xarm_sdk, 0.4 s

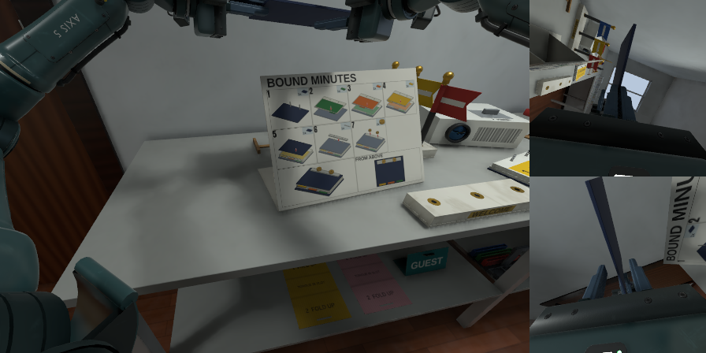R 587 187 380, 43 90 -10, -15 -3 -99, 40. L 552 297 384, 80 -59 -11, 16 4 99, 3. Base. Head 29 34. Camera 107 43 350, 73 40 -56, 48 -87 0
right.set_servo_cartesian([586.7, 186.7, 380.5, -95.5, 7.0, -26.3])
right.set_gripper_position(311)
left.set_servo_cartesian([551.7, 297.0, 384.1, 96.1, 7.4, 54.2])
left.set_gripper_position(26)
base.move(0.0, 0.0, 0.0)
head.move(29.0, 34.0)

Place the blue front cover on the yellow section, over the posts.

right.set_servo_cartesian([592.3, 198.5, 378.2, -95.5, 7.0, -26.4])
left.set_servo_cartesian([551.5, 297.1, 384.4, 95.9, 7.3, 54.2])
left.set_gripper_position(0)
base.move(0.1, -0.1, 0.0)
head.move(28.8, 34.0)
